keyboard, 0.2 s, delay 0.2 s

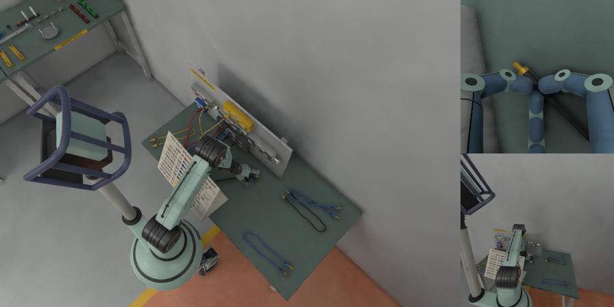R 98 1507 560, 58 82 3, -81 58 -4, 8, tips 0 -15 131, 10 5 132, -10 4 132. Base. Camera 2278, -2 90 43, 100 2 0

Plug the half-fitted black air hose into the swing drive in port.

> r4 x8 thumb 0 1 -1 index -3 -2 -1 middle 1 -1 -1
